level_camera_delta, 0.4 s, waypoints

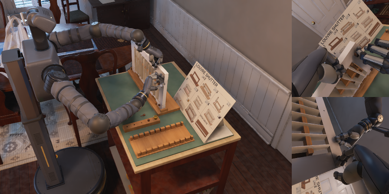R 82 926 1299, 92 5 38, -24 -71 67, 18, tips 15 28 125, 23 56 123, 6 66 126, -10 40 66, -21 39 59. L 49 892 1388, 0 100 0, -100 0 2, 0, tips 9 -43 122, 21 -45 124, 6 -44 69, -10 -41 62, -21 -40 56. Base. Camera 1191, -1 63 78, 100 1 0

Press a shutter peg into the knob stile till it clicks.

R472495498500501500506t500500500i502512503m500500500r500500500l501500500 L500500501500500500500t502501500i500497501m500500499r500500500l500500500 B500500500
